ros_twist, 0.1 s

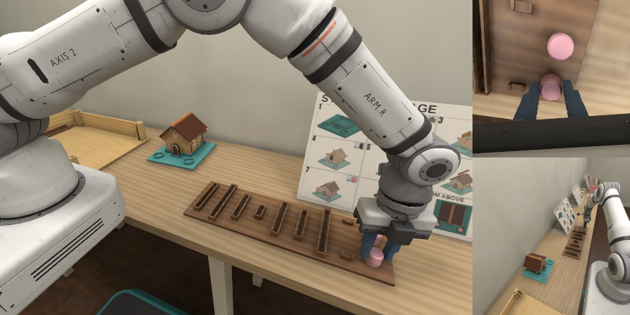R 277 -634 39, 0 0 -100, 25 -97 0, 32. Camera -109 -502 448, 78 35 -52, 40 -92 -1

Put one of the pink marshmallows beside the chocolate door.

twist: {linear: {x: 0.003, y: 0.002, z: -0.004}, angular: {x: 0.00, y: 0.00, z: 0.00}}
gripper: {position: 0.031}
